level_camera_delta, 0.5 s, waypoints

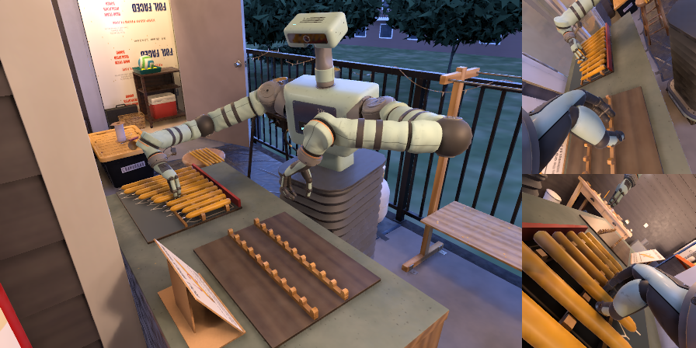R -319 571 1038, 12 98 -12, 57 -17 -80, 15, tips 13 25 104, 18 53 105, 3 53 105. L 88 473 833, 19 98 -8, 90 -21 -39, 27, tips 13 -20 104, 18 -59 105, 3 -60 105. Base. Camera 1468, -2 44 90, 100 4 0

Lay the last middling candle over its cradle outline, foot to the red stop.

R500503500499500500486t503519493i499486495m500495498 L500500500500500500501t500499500i500501500m500500500 B500500500
